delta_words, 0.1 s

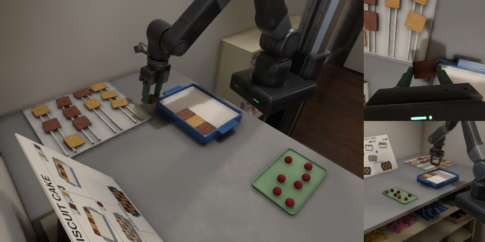R -90 485 715, -18 98 -4, 52 13 84, 59. Base. Camera 1419, 3 64 77, 100 -4 0

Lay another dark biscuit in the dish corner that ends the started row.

R right 44 down 6 away 31 tipnear 1 cw 14 tipleft 1 close 3 B500500500
